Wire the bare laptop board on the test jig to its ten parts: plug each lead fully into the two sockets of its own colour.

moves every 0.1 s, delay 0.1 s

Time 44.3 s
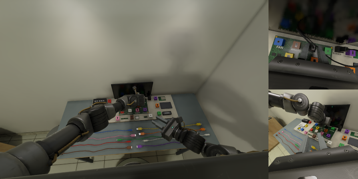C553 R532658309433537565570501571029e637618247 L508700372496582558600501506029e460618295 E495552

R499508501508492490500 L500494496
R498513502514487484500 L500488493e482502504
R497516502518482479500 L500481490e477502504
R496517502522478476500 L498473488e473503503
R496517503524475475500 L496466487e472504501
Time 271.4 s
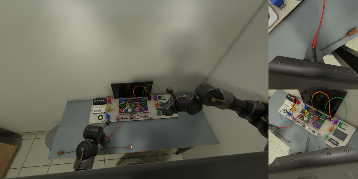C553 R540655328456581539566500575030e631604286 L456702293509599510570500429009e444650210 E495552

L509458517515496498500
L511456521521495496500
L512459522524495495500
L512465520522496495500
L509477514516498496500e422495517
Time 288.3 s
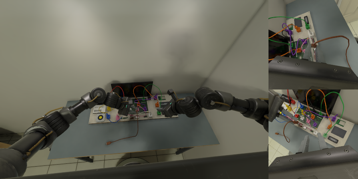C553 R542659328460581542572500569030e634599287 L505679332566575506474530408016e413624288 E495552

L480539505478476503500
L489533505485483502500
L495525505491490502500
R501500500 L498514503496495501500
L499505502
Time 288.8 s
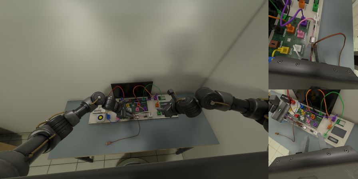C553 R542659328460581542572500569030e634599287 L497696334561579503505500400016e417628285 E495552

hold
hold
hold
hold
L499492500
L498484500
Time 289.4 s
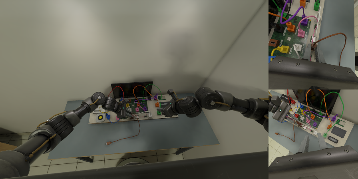C553 R543659328460581542572500569030e634599287 L497697335561579504506500400016e417628286 E495552

L495480501
L494484502
L493497503
L495511502
L497519501
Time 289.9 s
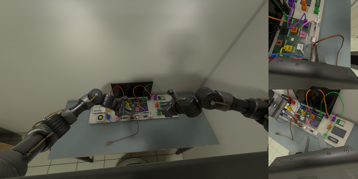C553 R543659328460581542572500569030e634599287 L495690336561579504506500400016e414627287 E495552

L499520500
L500515500
L500511499
L502505499
L504503497
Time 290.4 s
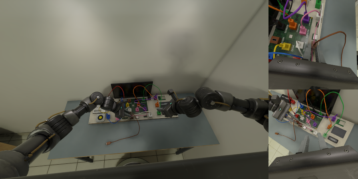C553 R543659328460581542572500569030e634599287 L494698336561579504506500400016e416628286 E495552

L506503497
L507503498
hold
L502504500
L500507500500499501500
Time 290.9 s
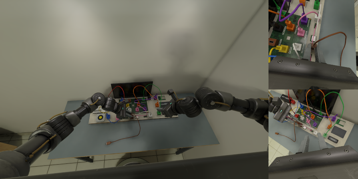C553 R542659328460581542572500569030e634599287 L497698335561579504506500400016e417629286 E495552

L500509500500499502500
L499509500
hold
hold
hold
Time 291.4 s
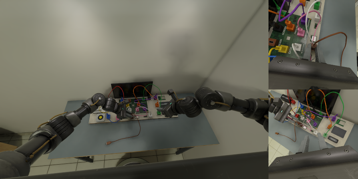C553 R543659329460581543572500569030e634599288 L497699335561579505507501400016e418629286 E495552

hold
hold
hold
hold
hold
hold
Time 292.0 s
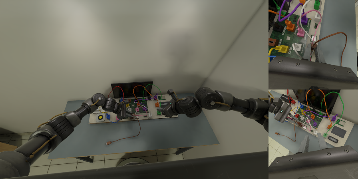C553 R542659329460581543572500569030e634599288 L497699335562579505507501400016e418629286 E495552

hold
hold
hold
hold
L499503496
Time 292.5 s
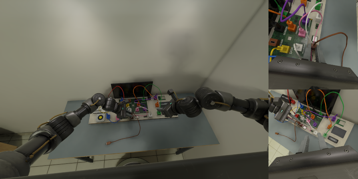C553 R543659328460581542572500569030e634599288 L497699336561579506507502400016e418629285 E495552

L499499497
L500499499
L501500501499500500500
L501502501
L500504501
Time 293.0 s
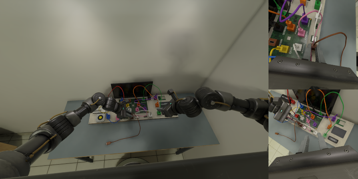C553 R542659328460581542572500569030e634599287 L497698335561579504507500400016e418628285 E495552

L499507500
L499509499500500501500
L499509498499500502500
hold
hold
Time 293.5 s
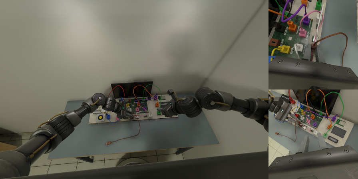C553 R543659328460581542572500569030e634599288 L497699337561579506508501400016e418629286 E495552

hold
hold
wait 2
L500503495
L499497496498500501500
L500488497
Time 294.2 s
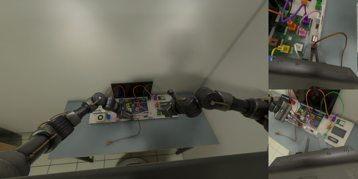C553 R543659328460581542572500569030e634599287 L497698336561579505507500400016e418628286 E495552

L499479501
L497476503
L494482504
L494497505
L495511504
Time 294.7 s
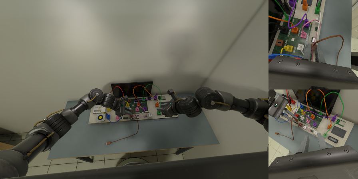C553 R542659328460581542572500569030e634599287 L495690336560580504508500400016e415627287 E495552

L497519503
L499520501
L500516500
L501510499
L502505497
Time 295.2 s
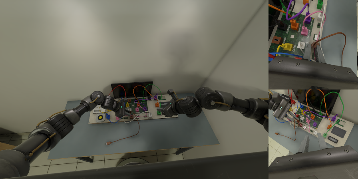C553 R543659328460581542572500569030e634599287 L494698338561579504508499400016e417627287 E495552

L505502495
L506500494
L506500494
L504501497
L501502499
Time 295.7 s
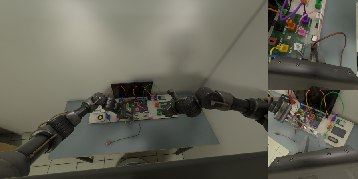C553 R542659328460581542572500569030e634599287 L497699335561579504508500400016e418628285 E495552

L500505500
L500507500500500501500
L500508500
hold
hold
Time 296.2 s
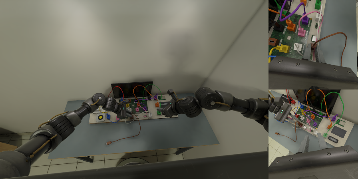C553 R543659329460581543572500569030e634599288 L497699336561579505507500400016e419629286 E495552

hold
hold
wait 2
L500503500499500501500
L500496500
L499487499
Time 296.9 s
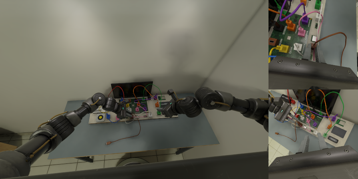C553 R542659328460581542572500569030e634599288 L497699335561579504508500400016e418629286 E495552

L499477499
L497476496
L496482495
L495497495
L496511495
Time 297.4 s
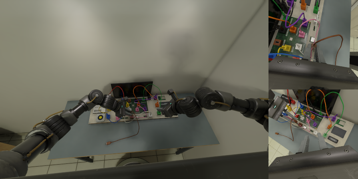C553 R543659328460581542572500569030e634599288 L496690334560580504508500400016e414627286 E495552

L497520497
L498520499
L500515500
L501510500
L502505502
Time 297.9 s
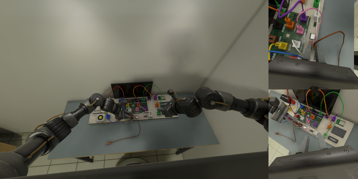C553 R543659328460581542572500569030e634599287 L495698333560580504507499400016e415629284 E495552

L504503503
L505503504
L505503504
L503504503
L501505501
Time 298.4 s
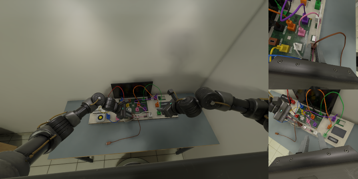C553 R542659328460581542572500569030e634599287 L497698335561579504507500400016e417629285 E495552

L500504501
L500507501
hold
hold
hold
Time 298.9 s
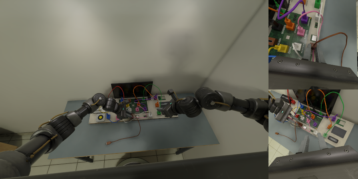C553 R543659328460581542572500569030e634599288 L497700335561579504507499400016e419629286 E495552

hold
hold
hold
L500506501500499502500
L500508501
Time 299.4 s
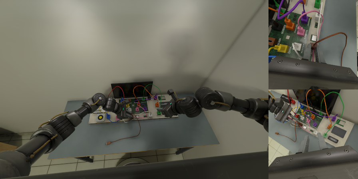C553 R543659328460581542572500569030e634599288 L497700335561579504507499400016e419629286 E495552

L500511501500500503500
L500513501500500503500
L499513501
hold
L499511501
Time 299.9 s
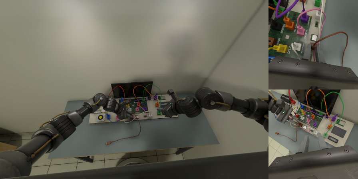C553 R543659329460581543572500569030e634599288 L497701336560580504507500400016e420629287 E495552

hold
hold
hold
L499506500500499500500
L499502500500499499500
L500500500
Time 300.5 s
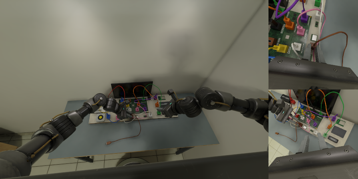C553 R542659329460581543572500569030e634599288 L497701336560580504507500400016e419629286 E495552

hold
hold
hold
hold
hold
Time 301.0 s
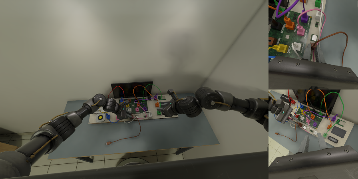C553 R542659328460581542572500569030e634599287 L497701335560580504508499400016e419629285 E495552

L500500500500500499513
hold
hold
hold
hold
hold
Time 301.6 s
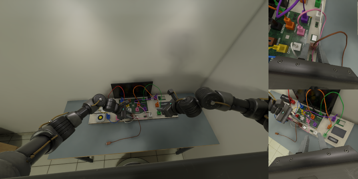C553 R543659328460581542572500569030e634599287 L497701335561579504508499400029e419629285 E495552

L495494500
L487483499
L479473496500499500500
L475468492501497500500
L475471488501492499500
L478478485502486499500
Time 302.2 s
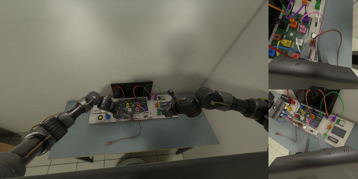C553 R542659328459581542572500569030e634599287 L491693334561579505509500400029e409628282 E495552

L481486481504480499500
L482490478506476499500
L481492475508474500500
L480493474509474503500
L482496475510478506500
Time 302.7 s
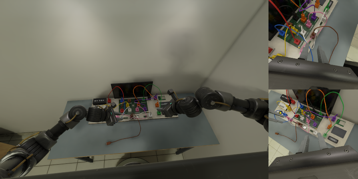C553 R542659328459581542572500569030e634599287 L479684324555577533543508410029e394635259 E495552

L485498479509484508500
L487500483508490509500
L489500486506493509500
L491501489505496509500
L493500490505498508500
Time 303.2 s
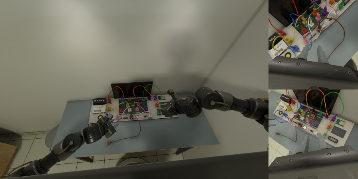C553 R542659328460581542572500569030e634599287 L471682314533576555562527426029e392640235 E495552

L493501490504498508500
L493501490503499508500
L493501491503499508500
L492501491502500509500
L491501489501501510500
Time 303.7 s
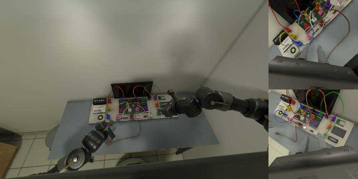C553 R542659328460581542572500569030e634599287 L468682309522576561559540429029e397643227 E495552

L489502486499503511500
L486505480494505511500e509503496
L481507475488507512500e500500506
L481507477485508509500e498498503
L487506484486506505500e513504480
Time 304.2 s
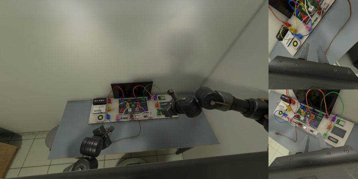C553 R542659328460581542572500569030e634599287 L461684300511583554546544423029e401645224 E495552

L490507488486505503500e541511458
L490509486484504501500e557512459
L488513484481505501500e552510479
L487518484478506500500e538507502
L488522487479506499500e525505512
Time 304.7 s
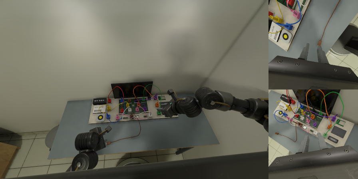C553 R542659328460581542572500569030e633599288 L455688292511595528535522409029e419649211 E495552

L492523491484504499500e520504511
L496518495491502500500e513502506
L499510497e506501503
L500503499
hold
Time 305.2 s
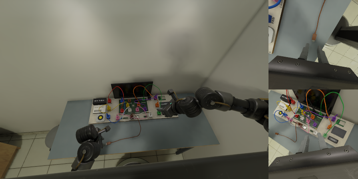C553 R543659328460581542572500569030e634599287 L452697287513599504529500404029e430650213 E495552

hold
hold
hold
L502510501500500500497
L503520502500501500500
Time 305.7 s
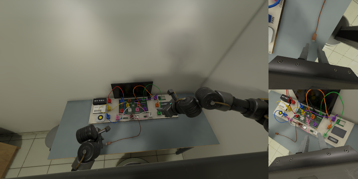C553 R543659328460581542572500569030e634599287 L452697287513599504529500404029e429650213 E495552

L504527502
L503526501500502500500
L502522500
L502517500
L501512501
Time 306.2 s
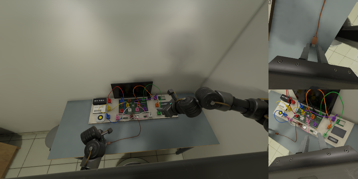C553 R542659328460581542572500569030e634599287 L454709288514599503527499404026e444650212 E495552

L501507501
hold
L499501500
hold
hold
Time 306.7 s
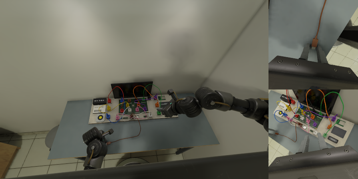C553 R542659328460581542572500569030e634599287 L454712288513599504527500404025e449650212 E495552

hold
hold
L500500500500500500474
hold
hold
hold
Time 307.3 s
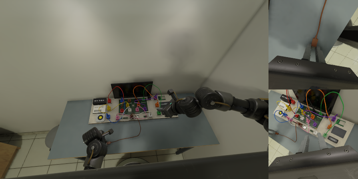C553 R543659328460581542572500569030e634599287 L454712288513599504527500404016e449650212 E495552

L500497500
L500491500
L499484500
L500477500
L500479500
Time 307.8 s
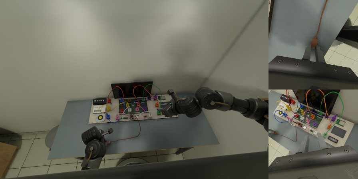C553 R542659328460581542572500569030e634599287 L454708288513599504527500404016e444650212 E495552

L500488500e483501504
hold
hold
hold
hold
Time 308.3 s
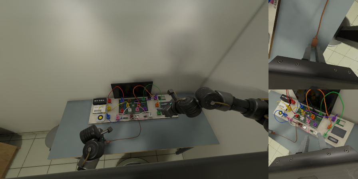C553 R542659328460581542572500569030e634599287 L454703288513599504527500404016e436651213 E495552

hold
hold
hold
hold
R500500500500500500504 L505487504501497499500
L510473508503494497500
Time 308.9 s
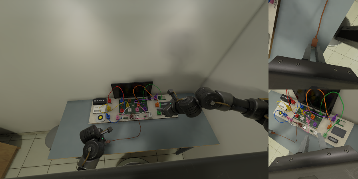C553 R542659328460581542572500569030e634599287 L454703288513599504527500404016e436651213 E495552

L518462515509485494500
L525461520514478491500
L529463521516476492500
L527468520515480495500
L520477516512487497500
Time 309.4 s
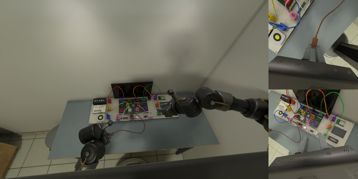C553 R542659328460581542572500569034e634599287 L464687296519595524553511416016e430651215 E495552

L514483513509493498500
L512487509506496500500
L511489507505497502500e449480564
L511489507505499502500e463477564
L513488508505500502500e477476561
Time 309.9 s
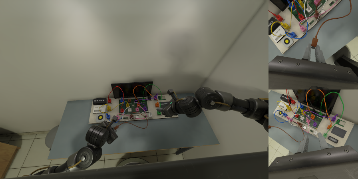C553 R543659328460581542572500569034e634599287 L471679301515590541565522427016e404645238 E495552

L516484511506501503500e489475562
R498498499500500501500 L520480515507502503500
R491492499497499503500 L529472523511505496500
R482483499494497506500 L536467527513507487500
R472475499489496510500 L531472523512505482500
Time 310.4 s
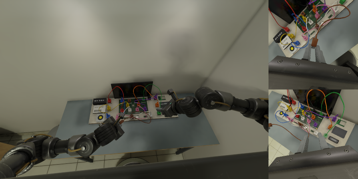C553 R541658328458581541572502569034e633599288 L481669309515583553563533430016e398633268 E495552

R465470496485495513500 L523478517510502480500e506521461
R461468496482494515500 L517482516509499478500e504522453
R458468496482493516500 L516484515508498476500e501515462
R454471498484494515500 L518482518509497473500e498506480
R453479499487495512500 L520483518508496473500e502505486
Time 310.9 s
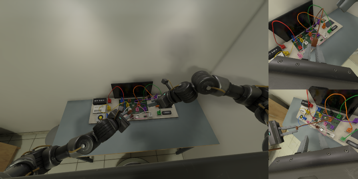C553 R524643327437576517561535571034e627594299 L494657319543563565571521433016e401640255 E495552

R462494500492497506500 L518484516506496476500
R474508500497499502500 L514487512505496481500
R483515499 L508492507503498489500
R488514499 L503497502
R490511500
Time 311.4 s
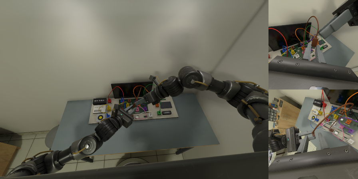C553 R507641327429570504553550568034e615598306 L502650325557538573579499439016e404643249 E495552

R491509501
hold
hold
hold
hold
